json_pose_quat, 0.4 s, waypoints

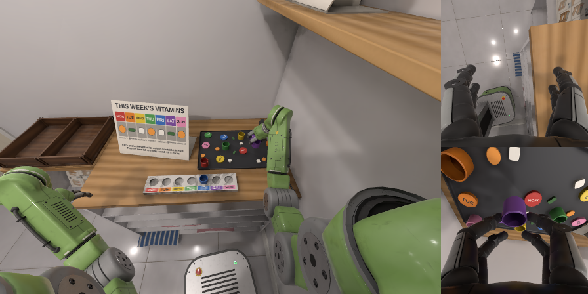R 616 -307 117, 44 5 -90, -14 99 -1, 38, tips 18 -27 147, 18 27 147, -18 20 146, -18 -20 145. L 383 502 113, 8 27 -96, 96 -29 0, 126, tips 18 74 147, 18 -74 147, -18 -74 147, -18 74 147. Base. Camera 110 -15 692, 64 -12 -76, -19 -98 0
{"right": {"position": [0.616, -0.307, 0.117], "rotation": [0.227, -0.067, 0.971, 0.012], "gripper": 0.038, "thumb": [0.018, -0.027, 0.147], "index": [0.018, 0.027, 0.147], "middle": [-0.018, 0.020, 0.146], "ring": [-0.018, -0.020, 0.145]}, "left": {"position": [0.383, 0.502, 0.113], "rotation": [0.084, -0.794, -0.591, -0.113], "gripper": 0.126, "thumb": [0.018, 0.074, 0.147], "index": [0.018, -0.074, 0.147], "middle": [-0.018, -0.074, 0.147], "ring": [-0.018, 0.074, 0.147]}, "base": [0.000, 0.000, 0.000]}

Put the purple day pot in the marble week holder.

{"right": {"position": [0.569, -0.220, 0.117], "rotation": [0.220, -0.246, 0.942, 0.058], "gripper": 0.022, "thumb": [0.018, -0.021, 0.145], "index": [0.018, 0.017, 0.144], "middle": [-0.018, 0.019, 0.145], "ring": [-0.018, -0.019, 0.145]}, "left": {"position": [0.383, 0.503, 0.113]}}
